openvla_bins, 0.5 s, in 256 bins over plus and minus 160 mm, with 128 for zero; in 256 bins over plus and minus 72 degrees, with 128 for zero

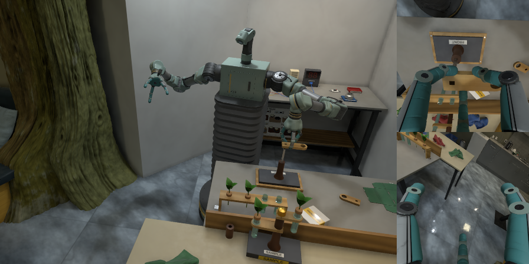R -276 -241 1802, 1 84 -55, -100 3 3, 142, tips 0 -82 147, 71 41 147, -71 41 147. L 481 58 1522, -2 88 47, 93 -16 34, 43, tips 0 28 145, 21 -7 144, -34 -19 147. Base. Camera 1058, 2 -86 -50

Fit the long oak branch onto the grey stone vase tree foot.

128 128 128 128 128 128 255 128 128 128 128 128 128 128 128 128 128 137 134 128 128 128 50 128 128 128 128 127 128 128 128 128 128 128 128
